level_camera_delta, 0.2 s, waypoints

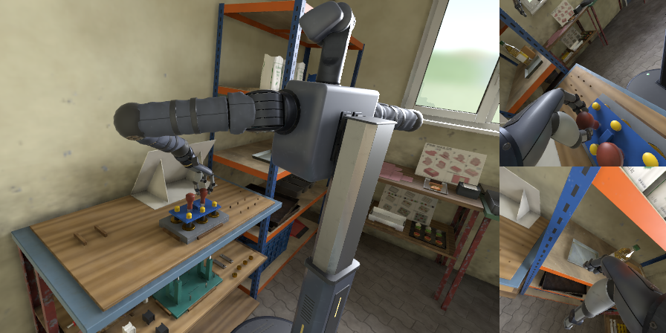R 367 251 1344, 0 100 0, -65 0 76, 96, tips 15 -12 123, 21 106 124, 4 106 125, -13 107 122, -28 104 102. L -139 478 982, 1 100 -1, -80 0 -60, 29, tips 15 -25 124, 24 -68 125, 7 -69 125, -10 -42 57, -22 -42 51. Base. Camera 632, 4 33 94, 99 -12 0

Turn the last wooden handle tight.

R500500501t500500500 L501500500501552500485t500485496i499507498m500508498r500499499l500500500 B500500500
